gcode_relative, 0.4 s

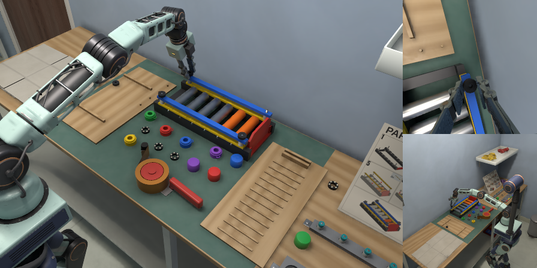R 813 78 116, 33 1 -95, 94 4 33, 28. Base. Camera -102 -668 924, 57 42 -70, 61 -79 2

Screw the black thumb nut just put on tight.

G91 G1 X0.4 Y0.8 Z0.4 A11.1 B4.1 C-35.2 S39.7
